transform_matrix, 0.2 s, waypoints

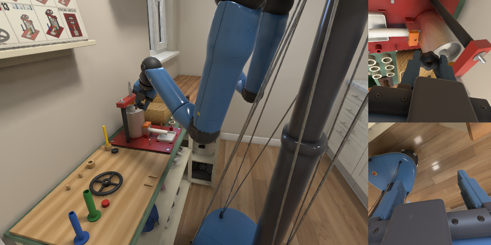R 323 -466 142, 0 0 -100, 0 -100 0, 94. L 530 70 219, 49 -16 -86, 85 34 42, 32. Base. Camera -63 658 557, 46 -75 -47, -85 -53 1
right matrix: 1.000 -0.001 0.001 0.323 -0.001 -1.000 -0.001 -0.466 0.001 0.001 -1.000 0.142; gripper: 0.094
left matrix: -0.223 0.845 0.486 0.530 0.928 0.337 -0.159 0.070 -0.298 0.415 -0.860 0.219; gripper: 0.032
base: 0.000 0.000 0.000

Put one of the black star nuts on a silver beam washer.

right matrix: 1.000 -0.001 0.001 0.323 -0.001 -1.000 0.000 -0.467 0.001 0.000 -1.000 0.142
left matrix: -0.434 0.822 0.370 0.566 0.846 0.512 -0.146 0.027 -0.309 0.250 -0.917 0.245; gripper: 0.000
